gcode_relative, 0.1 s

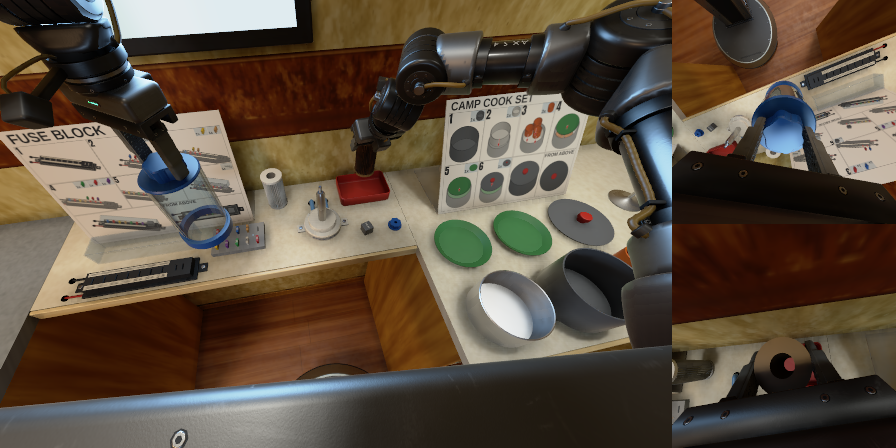R 677 -129 171, 56 13 -82, 21 -98 -1, 57. L 436 226 337, 0 0 -100, 47 88 0, 51. Base. Head -5 54. Camera 124 -6 594, 58 -5 -81, -8 -100 0

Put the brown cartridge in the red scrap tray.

T1 G91 G1 X-0.2 Y-0.2 Z-6.9 A0.0 B0.0 C0.0 S49.0
T2 G91 G1 X0.0 Y0.0 Z0.0 A0.0 B0.0 C0.0 S39.0
